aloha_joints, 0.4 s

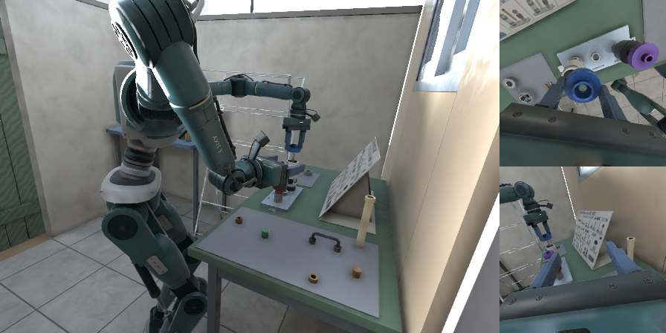R joints -3 116 -53 135 85 56 -10, 372 -309 257, 86 50 -3, 50 -86 0, 80. L joints 98 11 -99 64 101 -87 -22, 554 46 212, -1 -1 -100, -96 -28 2, 59. Torso joints 405. Base. Camera 101 -912 458, 26 91 -31, 97 -25 7
[1.703, 0.201, -1.723, 1.116, 1.763, -1.514, -0.388, 0.53, -0.047, 2.029, -0.920, 2.363, 1.483, 0.980, -0.172, 0.73, 0.405, 0.000, 0.000, 0.000]

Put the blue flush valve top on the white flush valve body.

[1.673, 0.117, -1.718, 0.957, 1.744, -1.512, -0.507, 0.44, -0.039, 1.563, -0.615, 2.419, 2.086, 0.639, -0.917, 0.73, 0.405, 0.000, 0.000, 0.000]
